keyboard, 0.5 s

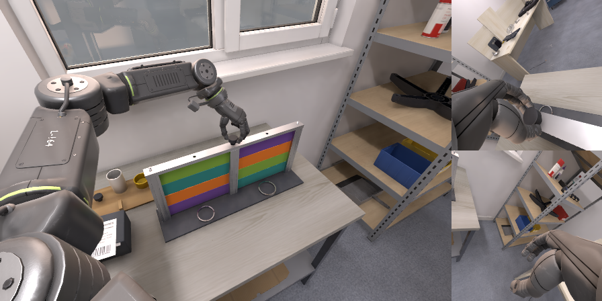R 529 278 99, 0 100 -1, 48 1 88, 40, tips 13 12 105, 20 66 105, 5 65 105, -8 34 55, -18 33 50. L 22 406 518, 0 100 1, -97 0 26, 26, tips 14 -20 105, 21 -58 106, 6 -58 106, -8 -34 47, -18 -35 43. Base. Head 34 41. Camera 670, 0 66 75, 100 0 0

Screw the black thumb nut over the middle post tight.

R> a1 L> a1 s1 q54 z7 thumb 0 4 0 index 0 -5 0 middle 0 -3 0
